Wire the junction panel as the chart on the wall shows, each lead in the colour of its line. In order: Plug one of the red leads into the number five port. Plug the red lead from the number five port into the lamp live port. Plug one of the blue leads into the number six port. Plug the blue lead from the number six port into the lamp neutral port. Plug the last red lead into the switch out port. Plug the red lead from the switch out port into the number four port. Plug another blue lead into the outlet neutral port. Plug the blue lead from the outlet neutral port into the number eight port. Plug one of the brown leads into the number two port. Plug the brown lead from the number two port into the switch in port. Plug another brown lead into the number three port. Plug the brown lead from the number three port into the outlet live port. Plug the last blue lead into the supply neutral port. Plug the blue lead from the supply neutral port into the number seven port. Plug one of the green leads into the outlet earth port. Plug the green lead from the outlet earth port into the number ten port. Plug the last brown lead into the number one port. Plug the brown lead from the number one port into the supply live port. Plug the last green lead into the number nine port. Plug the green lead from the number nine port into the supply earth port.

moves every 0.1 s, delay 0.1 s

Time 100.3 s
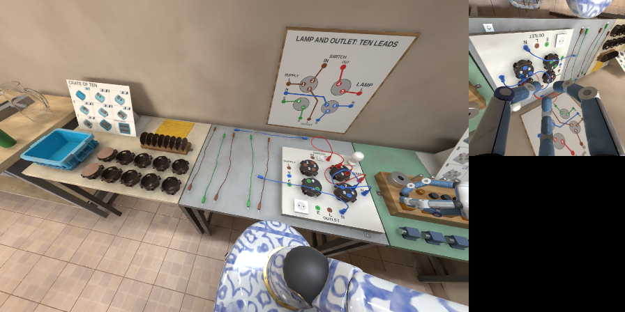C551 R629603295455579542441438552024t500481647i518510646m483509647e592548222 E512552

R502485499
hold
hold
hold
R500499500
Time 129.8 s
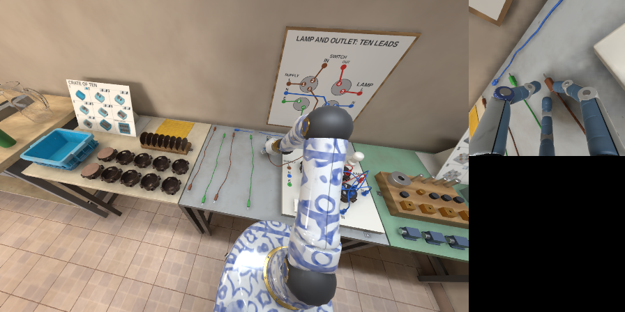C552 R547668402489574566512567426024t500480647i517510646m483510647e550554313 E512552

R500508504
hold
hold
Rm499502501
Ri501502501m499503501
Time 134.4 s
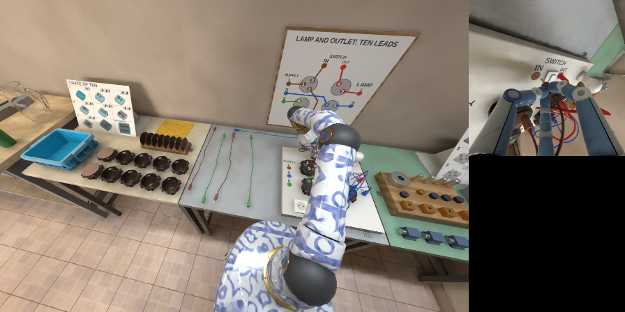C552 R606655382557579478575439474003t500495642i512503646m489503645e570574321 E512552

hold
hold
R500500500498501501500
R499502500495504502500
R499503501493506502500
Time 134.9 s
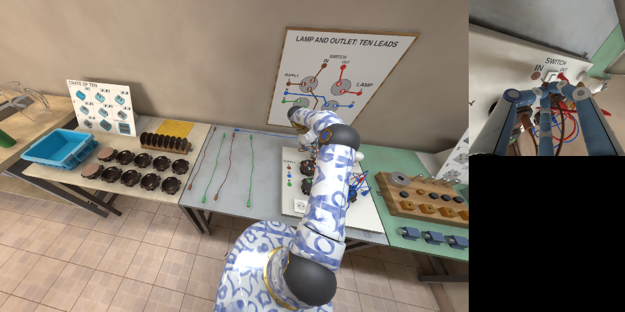C551 R606655382557579477575439474003t500495642i512503646m489503645e570574322 E512552

R500502501493506501500
R500502500495504501500
R500503500
R500504500
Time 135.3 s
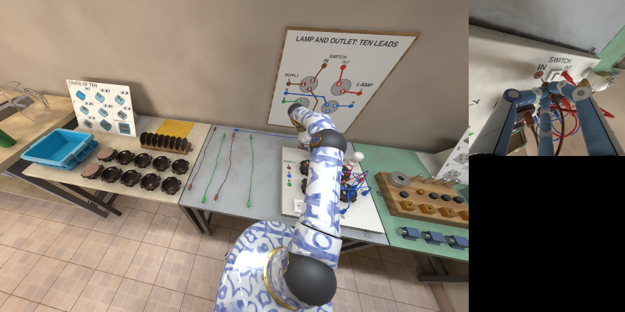C552 R606657382552578466575439474003t500495642i513503646m490503645e569583326 E512552

R500504500
R500505500
R500506500
R500507499
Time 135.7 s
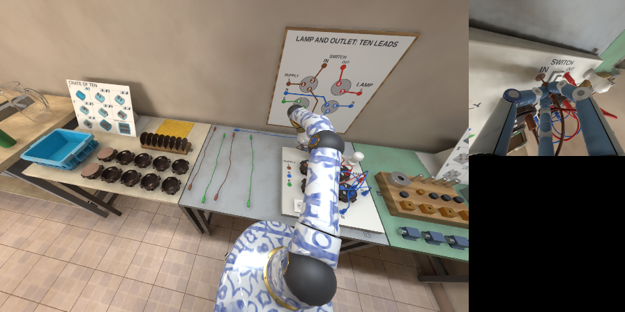C552 R606659382552578465575438474003t500495642i513503646m490503645e569585327 E512552

R501508499
R501510500
R502512500
R502511499
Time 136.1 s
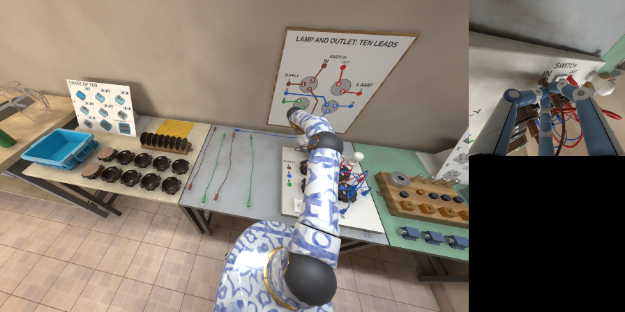C551 R606661382553578465574438474003t500496642i512504646m490503645e569587327 E512552

R502511499
R502510499
hold
hold
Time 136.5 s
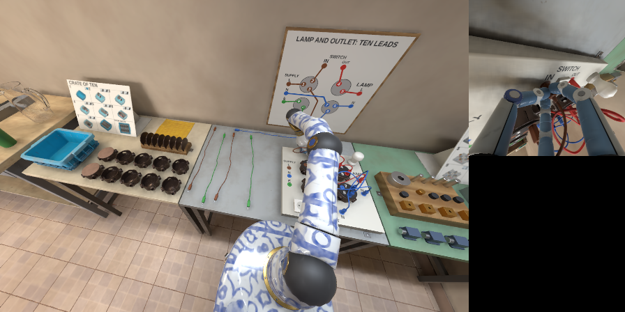C551 R606663382553578465574438474002t500497641i512506646m489503645e569588328 E512552

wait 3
R502505499
R502504499t500505497i479489486m521491486
R502503499t500495502i491496495m509498495
R502502500t500486505i502503500m497505500
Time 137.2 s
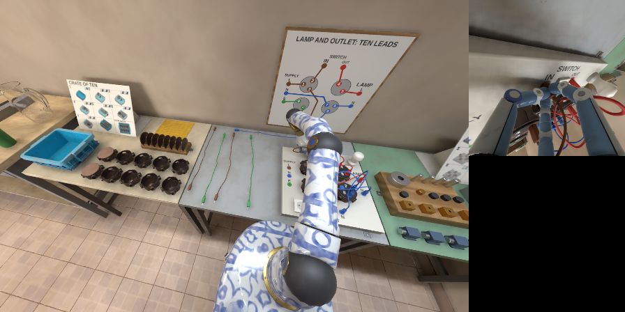C551 R606663382553578465574438474002t500497641i512505646m489503645e569587327 E512552

R502502500t500484505i505505501m494507501
R501501499t500485504i506505501m494508501
R499497500t500492502i505504501m495507501
R496495501t500492503i502501501m498503501
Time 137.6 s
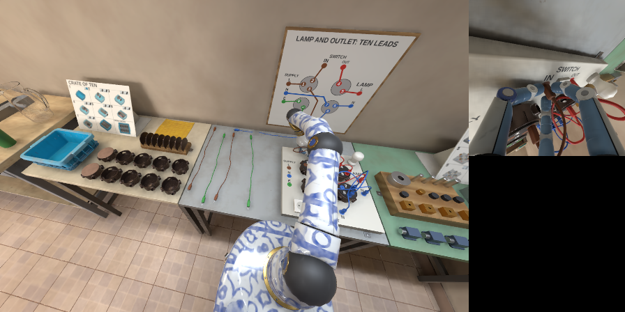C552 R606663382552578465574438474018t500485645i516509646m484508646e569587327 E512552

R490488503t500493503m500500501
R486479505
R487469505t500501500i499500500m501499500
R490461503
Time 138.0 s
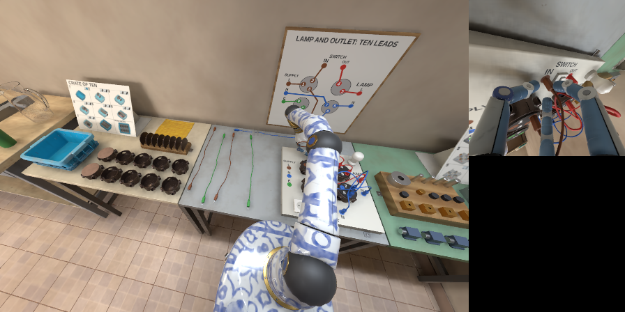C552 R603658383552578465575438474027t500477648i518510647m482511647e567585327 E512552

R491455502t500503499
R490450503
R490448504499501500500
R490448503
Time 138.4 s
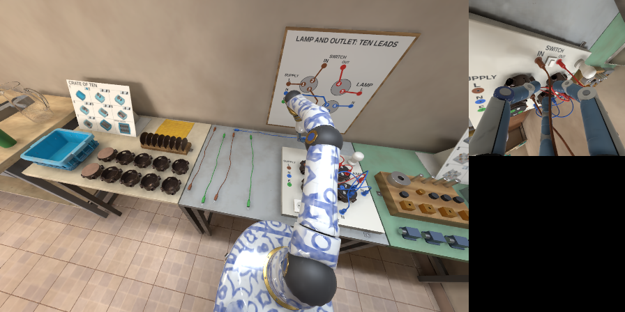C552 R598639385552578466575439474025t500480647i517510647m483510647e564578326 E512552

R491449503
R493450503
R495460501
R496478500e481522510
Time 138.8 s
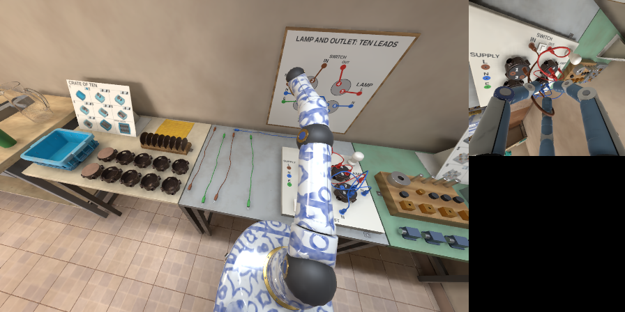C551 R595617386552578465575439474024t500480647i517510647m483510647e557579328 E512552

R498493499e489514505
R499498500500500499500
hold
hold
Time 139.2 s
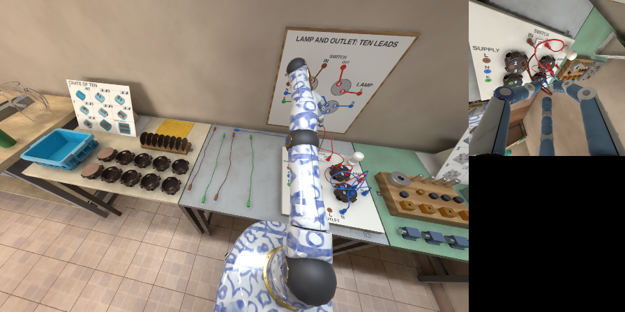C552 R594611386552578465575439474024t500480647i517510647m483510647e552585330 E512552

R500501500
hold
hold
hold
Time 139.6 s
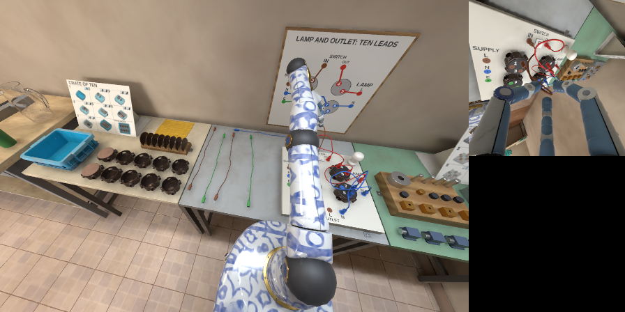C552 R594611386552578465575439474024t500480647i517510647m483510647e552585330 E512552

R490496506500494498500e493485497
R478491512500488497500e485475492
R469486515501484495500e480466487
R466484518503481493500e478462483
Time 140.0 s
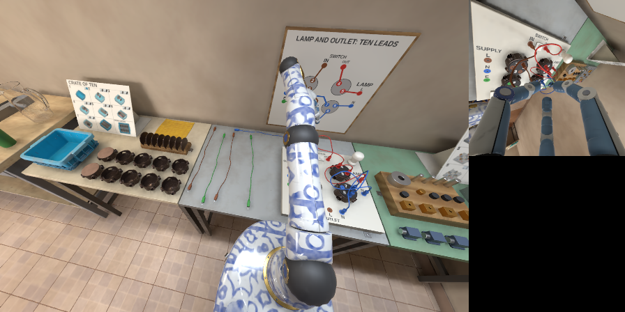C551 R588609390558576471575436483024t500480647i517510647m483510647e549579329 E512552

R464482517506479490500
R464480516509478489500
R467479514512478489500
R469479513515477489500
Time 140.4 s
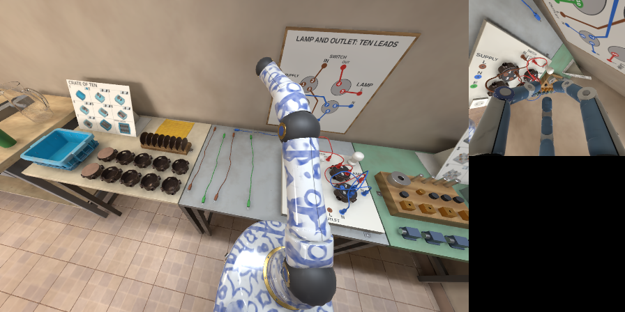C551 R573601398574567499567426498024t500480647i517510647m483510647e539562320 E512552

R469479511518476490500
R469480509519475492500
R466484507519473495500
R462489502519471499500
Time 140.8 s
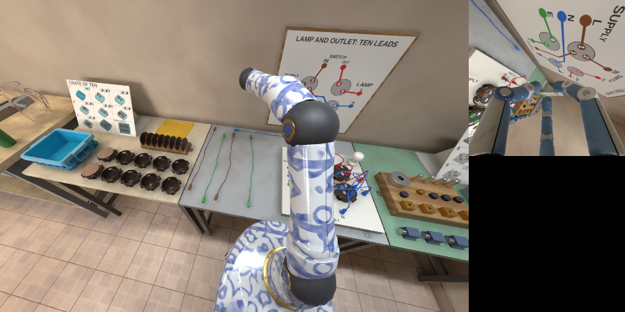C552 R559592404576550542555417499024t500480647i517510647m483510647e534545304 E512552

R456497494516469504500
R451505486512467508500
R450515476507468511500
R454524468501472513500
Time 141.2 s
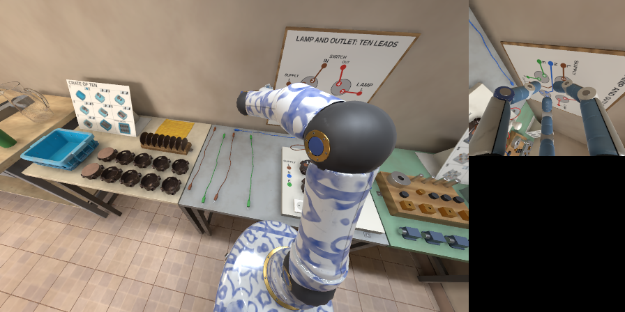C551 R538591402544540580559420507024t500480647i517510647m483510647e536533284 E512552

R462528464496477512500
R471526466494482510500
R484516479495489507500
R496505494
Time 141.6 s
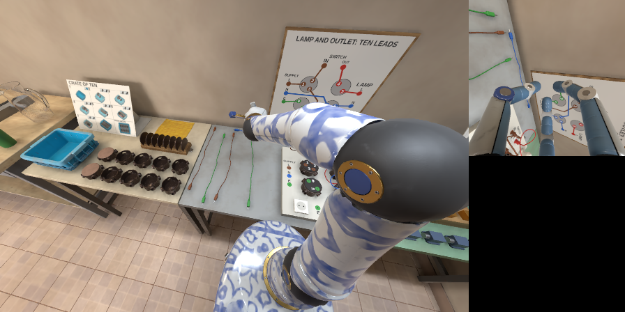C551 R522602387512547587565430530024t500480647i517510647m483510647e538528269 E512552

hold
hold
R500500500
R500500500
R499500501
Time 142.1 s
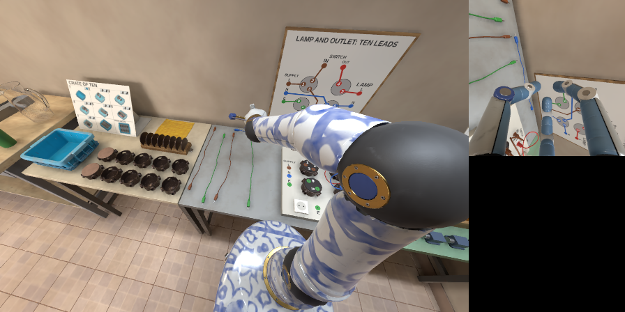C551 R521603387509549587566431532024t500480647i517510647m483510647e538528268 E512552

R493501503499498502500
R482505506498494504500
R470509508496489507500
R458513509493485510500
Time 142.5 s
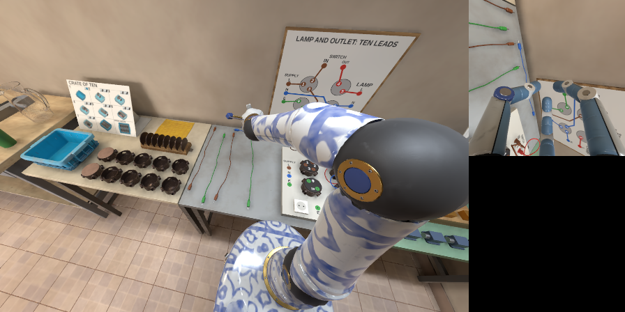C551 R516604389502551586566435537024t500480647i517510647m483510647e538528269 E512552

R448516507490482512500e494506520
R440520502487479513500
R436524494483477513500
R437527485479475512500e490512529
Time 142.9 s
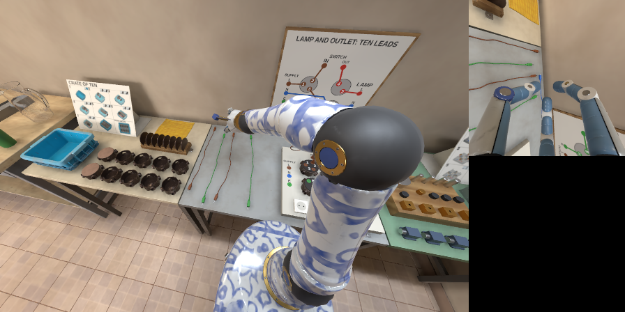C551 R492613390470562573562455564024t500480647i517510647m483510647e536531278 E512552

R442530474475474510500e491515531
R452532464470475507500e489518532
R463533456468476502500
R478532451466477497500
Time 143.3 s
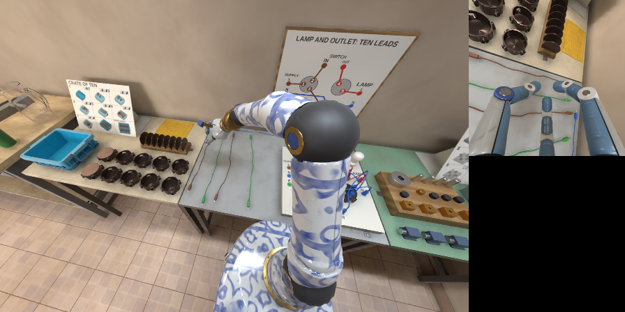C552 R468626376443577530537492592024t500480647i517510647m483510647e531537290 E512552

R492529449465479493500
R504525451466482489500
R514519455469485485500
R520512461472487483500
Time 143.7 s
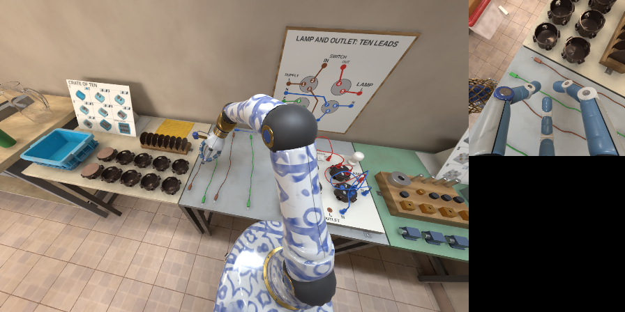C552 R466638354452584474512535593024t500480647i517510647m483510647e525546302 E512552

R522507468475489483500e482522517
R521503475479491484500
R519500481483493485500
R514498488488495489500
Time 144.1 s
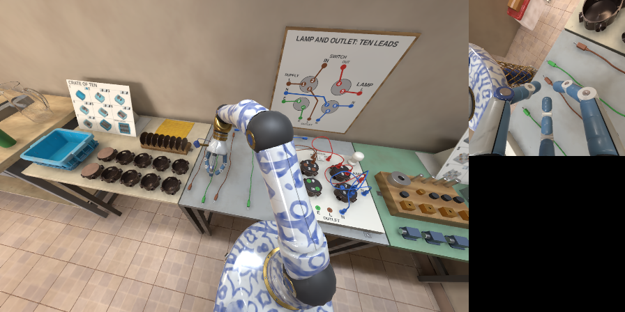C552 R476641340478578442511561578024t500480647i517510647m483510647e518554308 E512552

R509499493493497493500
hold
R501499499499499499500
hold
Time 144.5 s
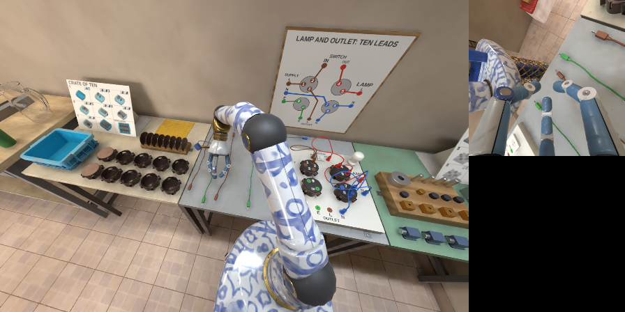C551 R479640337486574435514567573024t500480647i517510647m483510647e516557311 E512552

hold
R501509500500502499500
R503519500500503499500
R504530500500504500500
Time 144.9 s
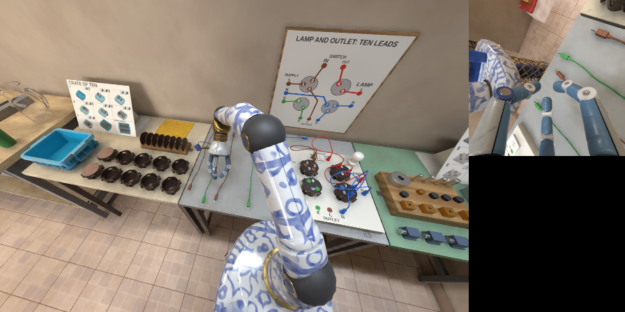C551 R480643337486574434516567573024t500480647i517510647m483510647e516558311 E512552

R504537500500506500500
R504537500500506500500
R503532500500505500500
R502523499500504500500
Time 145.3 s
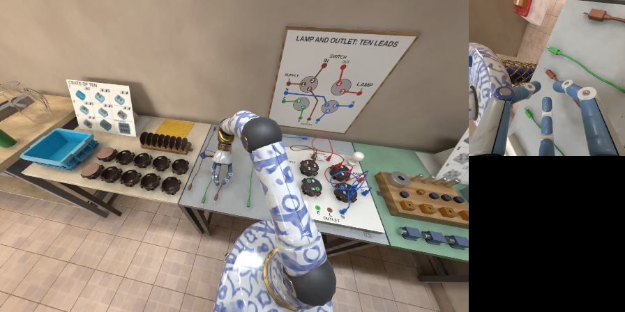C552 R481658337481574435521568571024t500480647i517510647m483510647e516563315 E512552

R501515500
R501508500501501500500
R501503500
hold
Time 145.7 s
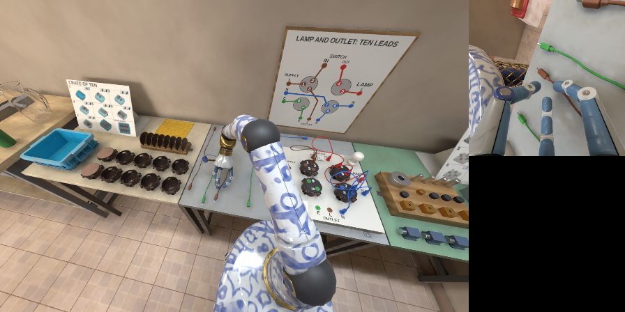C552 R481664337480574436523568570024t500480647i517510647m483510647e516566318 E512552

hold
hold
R494504484
R488509471
R489512473
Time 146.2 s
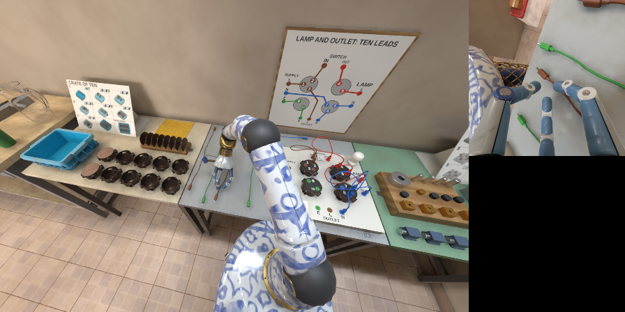C552 R480664335479574436523567570024t500480647i517510647m483510647e515565316 E512552

R495514484
R498512492
R499508496
hold
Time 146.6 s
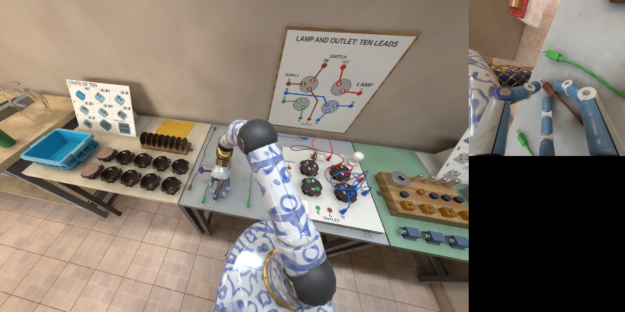C552 R477670326480574436523567570024t500480647i517510647m483510647e513565315 E512552

hold
Ri501503501
Ri502503501
R500502499t500503500i498501501m502501501
Rt500505500i496500501m504499501
R500503499t500505500i496500501
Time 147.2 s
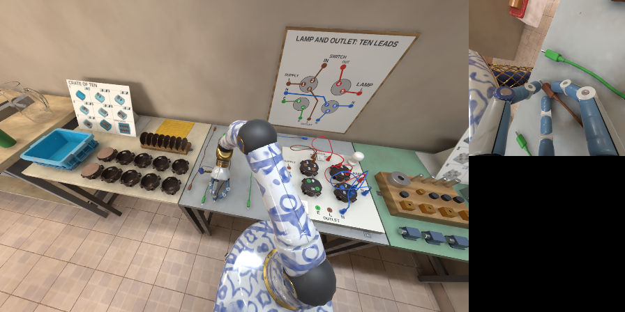C551 R477671326479574436523567570020t500481647i515507646m484508646e513565315 E512552

Rt500505500i496499501m504499501
R500502500t500505500i500502500m500502500
Rt500503498i495500498m505500498
Rt500509495i486495492m515494492
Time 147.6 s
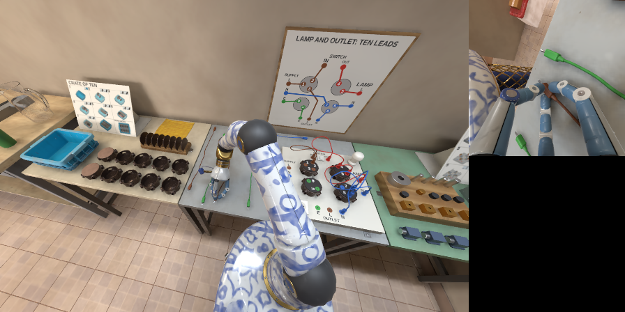C551 R477671326479574436523567570011t500488647i513505646m487505646e513565316 E512552

R500500500t500516489i476489484m524489484
R500499500t500521487i470485477m530485477
R500497500i470486477m530486477
R500495500t500516490i470487477m530487477
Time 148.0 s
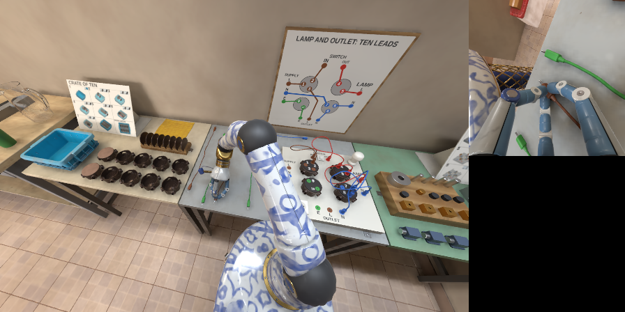C551 R477671326479574436523567570004t500493643i511502645m488503645e513565316 E512552

R500492500t500514491i470488476m531488476
R500487500501500500500
R500476501503500501500
R500464501507498501500
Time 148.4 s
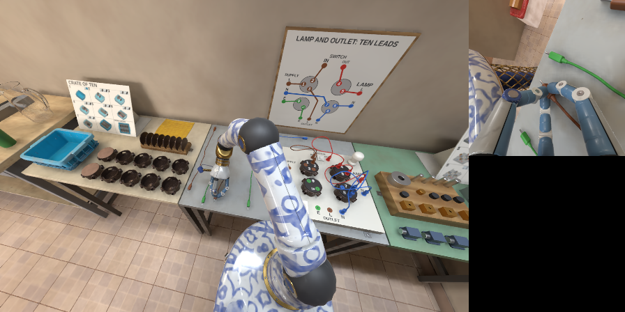C552 R477666326479575437523567571003t500494642i511503645m489503645e514563314 E512552

R501453501513496502500
R501445502518495502500
R501439503521493502500t500513492i469488475m532488475
R500436503523492502500
